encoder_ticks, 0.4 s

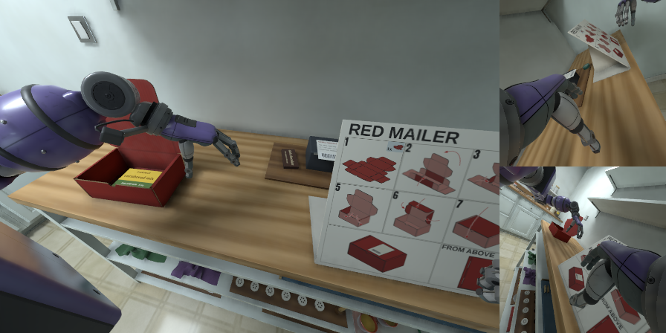R joints 25 46 35 126 116 -88 -42, 350 -241 127, 16 47 -87, 27 83 50, 67, tips 15 6 124, 21 88 126, 4 88 125, -13 88 121. L joints 31 78 16 126 104 -64 -20, 420 251 134, 12 -16 -98, -60 78 -19, 96, tips 15 13 123, 21 -105 124, 4 -105 125, -12 -106 122. Torso joints 366. Base. Head 26 40. Camera 182 37 394, 69 33 -64, 43 -90 0
2333,2574,2445,3482,3368,1051,1567,67,15,6,124,21,88,126,4,88,125,-13,88,121,2398,2933,2225,3479,3236,1324,1824,96,15,13,123,21,-105,124,4,-105,125,-12,-106,122,366,0,0,2048,2341,2504

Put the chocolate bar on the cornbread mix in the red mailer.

2333,2573,2445,3480,3368,1050,1566,66,15,6,124,21,88,126,4,88,125,-13,88,121,2737,2847,1911,3469,3123,1278,1934,92,15,4,125,21,-101,125,4,-104,125,-12,-102,122,366,0,0,2048,2341,2504
